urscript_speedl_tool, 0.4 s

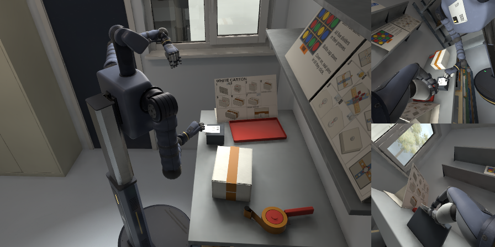R 30 1005 1379, 67 53 53, 41 -85 33, 0, tips 16 43 123, 17 52 125, 7 44 68, -10 40 61, -21 40 55. L -135 671 1596, 10 97 -22, -42 25 87, 0, tips 15 -41 124, 21 -51 126, 4 -50 125, -12 -51 122, -27 -88 109. Base. Camera 1095, -4 57 82, 100 8 0

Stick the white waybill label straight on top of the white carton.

speedl(in_tool([0.015, 0.024, -0.066, 0.00, 0.00, 0.00]), a=5) # right
rq_move(255) # right
set_thumb([-0.003, -0.001, 0.006]) # right
set_index([0.000, -0.003, -0.003]) # right
set_middle([0.000, 0.000, -0.007]) # right
set_ring([0.000, 0.002, -0.006]) # right
set_little([-0.001, -0.001, -0.007]) # right
speedl(in_tool([0.000, 0.000, 0.000, 0.00, 0.00, 0.00]), a=5) # left
rq_move(255) # left
set_thumb([0.000, 0.000, 0.000]) # left
set_index([0.000, 0.000, 0.000]) # left
set_middle([0.000, 0.000, 0.000]) # left
set_ring([0.000, 0.000, 0.000]) # left
set_little([0.000, 0.000, 0.000]) # left
set_base([0.000, 0.000, 0.000])
